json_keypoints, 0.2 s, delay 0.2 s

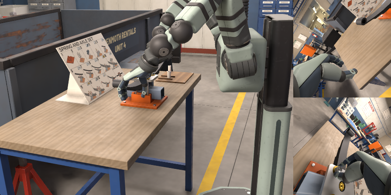R 437 -61 942, 2 2 -100, 63 78 3, 6, tips 12 26 104, 13 52 106, 6 37 54, -8 34 49. L 433 380 998, 0 0 -100, -97 25 0, 40, tips 37 -22 103, 17 -75 105, 6 -75 107, -11 -74 102. Base. Camera 279 1467 1388, 10 -94 -34, -99 -10 -3
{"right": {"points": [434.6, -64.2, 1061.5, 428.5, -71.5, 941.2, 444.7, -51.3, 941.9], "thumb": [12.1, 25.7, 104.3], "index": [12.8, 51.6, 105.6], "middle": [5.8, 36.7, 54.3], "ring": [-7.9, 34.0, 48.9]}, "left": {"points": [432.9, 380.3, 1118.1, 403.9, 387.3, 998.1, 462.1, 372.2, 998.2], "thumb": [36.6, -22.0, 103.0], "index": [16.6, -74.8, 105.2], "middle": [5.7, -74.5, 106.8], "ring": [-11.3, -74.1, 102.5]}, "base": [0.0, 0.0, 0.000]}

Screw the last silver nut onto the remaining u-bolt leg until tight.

{"right": {"points": [433.7, -63.6, 1060.8, 429.2, -67.4, 940.6, 444.5, -54.5, 941.3], "thumb": [15.9, 44.0, 97.8], "index": [16.3, 32.9, 98.2], "middle": [5.8, 37.7, 53.0], "ring": [-8.9, 35.1, 47.7]}, "left": {"points": [433.1, 380.8, 1117.8, 404.3, 387.8, 997.7, 462.3, 372.8, 997.9], "thumb": [36.7, -21.9, 102.9], "index": [16.2, -74.0, 105.1], "middle": [6.0, -73.6, 106.6], "ring": [-11.2, -74.7, 102.5]}, "base": [0.0, -0.1, -0.001]}
